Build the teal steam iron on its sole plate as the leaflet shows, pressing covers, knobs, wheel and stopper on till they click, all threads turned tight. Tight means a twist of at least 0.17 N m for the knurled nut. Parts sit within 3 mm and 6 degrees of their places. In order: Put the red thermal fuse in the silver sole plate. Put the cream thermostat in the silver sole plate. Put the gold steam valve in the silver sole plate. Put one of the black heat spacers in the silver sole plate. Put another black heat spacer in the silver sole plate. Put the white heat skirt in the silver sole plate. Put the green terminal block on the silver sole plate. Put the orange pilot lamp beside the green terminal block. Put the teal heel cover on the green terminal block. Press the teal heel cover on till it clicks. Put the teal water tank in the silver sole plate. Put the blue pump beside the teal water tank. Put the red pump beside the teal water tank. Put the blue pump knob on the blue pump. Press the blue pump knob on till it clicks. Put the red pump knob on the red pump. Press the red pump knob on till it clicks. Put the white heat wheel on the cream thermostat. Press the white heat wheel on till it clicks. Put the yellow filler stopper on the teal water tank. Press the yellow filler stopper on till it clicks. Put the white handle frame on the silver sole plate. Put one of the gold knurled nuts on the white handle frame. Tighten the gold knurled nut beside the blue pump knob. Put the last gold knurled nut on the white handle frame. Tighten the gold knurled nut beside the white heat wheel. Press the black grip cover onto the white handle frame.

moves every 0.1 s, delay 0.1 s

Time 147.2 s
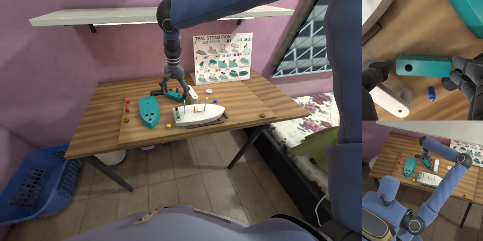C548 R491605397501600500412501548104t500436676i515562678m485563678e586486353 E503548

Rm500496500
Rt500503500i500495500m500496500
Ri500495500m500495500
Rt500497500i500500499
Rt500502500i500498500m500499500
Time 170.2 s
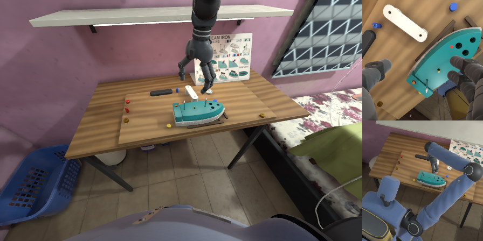C548 R514574378495600508583508445100t500434677i515555678m485556678e610453318 E503548

R488501519505473500500t500509500i500488496m500488496e492500504
R489501518506475500500t500509500i500488490m500488490e492500504
R489501516505476499500t500510500i500487483m500487483
R490500515505477499500t500510500i500489487m500488487
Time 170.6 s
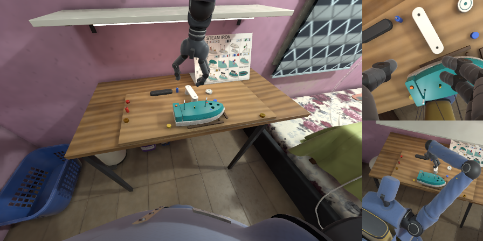C548 R510575386492599512598510480071t500445677i515538668m485539668e605452319 E503548

R490500515505478499500t500511494i500490492m500489492
R491501515505479499500t500512489i500490498m500490498
R491501515505479499500t500512484i500494499m500494499
R491500513505480499500t500512487i500495500m500495500e493499503
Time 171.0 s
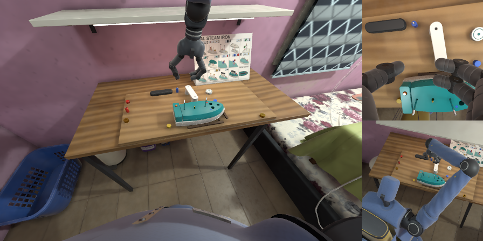C548 R506576392490598515599509509046t500459669i515527660m485527660e603452321 E503548

R491500513505481498500t500509493i500495500m500495500
R492500512505483498500t500507498
R492500512504483499500t500506500
R493500511504483499500t500505500
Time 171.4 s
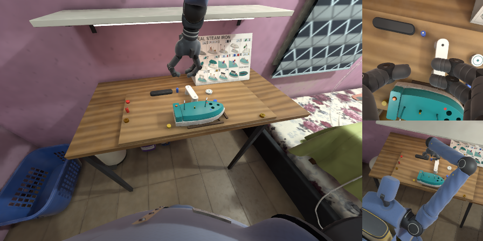C548 R503576398488598518593505536030t500470659i515522660m485522660e599452322 E503548

R493500511504484498500t500503499m500499499
R492500511505485498500t500506497i500496498m500496498
R492500510505485498500t500501499i500499499m500499499
R493500510504485498500t500505498i500496498m500496498
